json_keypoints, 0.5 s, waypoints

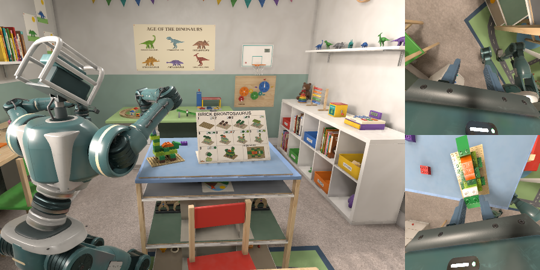R 517 -44 194, 15 -12 -98, -66 -75 -1, 30. L 329 252 171, -1 0 -100, -38 -93 0, 54. Base. Camera -555 -783 584, 88 37 -31, 38 -92 0
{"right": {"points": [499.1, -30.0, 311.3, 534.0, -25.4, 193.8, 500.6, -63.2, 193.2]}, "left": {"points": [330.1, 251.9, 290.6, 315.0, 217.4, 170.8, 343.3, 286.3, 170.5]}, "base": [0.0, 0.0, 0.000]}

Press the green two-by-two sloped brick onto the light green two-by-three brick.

{"right": {"points": [501.1, -28.7, 310.3, 525.6, -35.5, 192.6, 512.4, -50.5, 192.4]}, "left": {"points": [330.1, 251.9, 290.5, 315.0, 217.5, 170.6, 343.2, 286.3, 170.4]}}
